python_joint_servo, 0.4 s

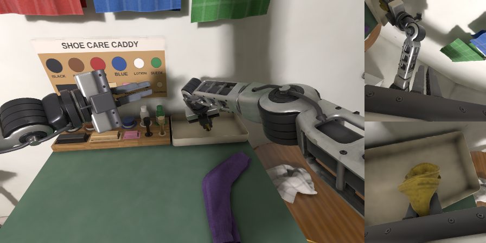R joints 86 4 -114 32 -100 70 42, 666 -190 840, 30 -36 -89, -16 -93 32, 15. L joints 81 53 -85 116 -125 0 -40, 489 19 1095, 46 -89 0, 32 17 93, 7. Torso joints 375. Base. Head -8 36. Camera 127 -12 1264, 80 -11 -59, -14 -99 0
right.servo_j([1.498, 0.069, -1.984, 0.566, -1.753, 1.215, 0.739])
right.gripper.move(0.015)
left.servo_j([1.405, 0.933, -1.489, 2.025, -2.176, -0.004, -0.703])
left.gripper.move(0.007)
torso.move(0.375)
base.move(0.000, 0.000, 0.000)
head.move(-0.141, 0.629)

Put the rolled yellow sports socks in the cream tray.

right.servo_j([1.470, 0.037, -1.985, 0.510, -1.758, 1.193, 0.729])
right.gripper.move(0.010)
left.gripper.move(0.008)
head.move(-0.142, 0.631)
